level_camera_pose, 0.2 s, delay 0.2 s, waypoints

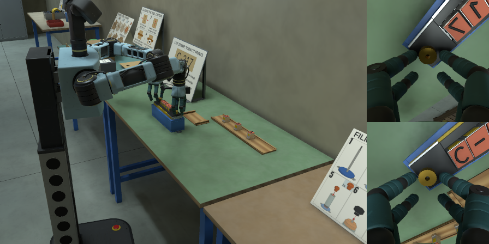R -20 723 1672, 0 100 -1, 17 1 98, 31, tips 19 -23 131, 19 23 131, -19 23 131, -19 -23 131. L -142 723 1850, 0 100 0, -36 0 -93, 30, tips 19 23 131, 19 -23 131, -19 -23 131, -19 23 131. Base. Camera 826, 0 42 91, 100 0 0
R495681668500600499517501598031t500500500i500500500m500500500r500500500 L464681712500600500464500407030t500500500i500500500m500500500r500500500 B500500500

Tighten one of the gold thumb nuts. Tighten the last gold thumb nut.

R494681672500600499428501570031 L465681708500600500556500417029m500501500r500499500
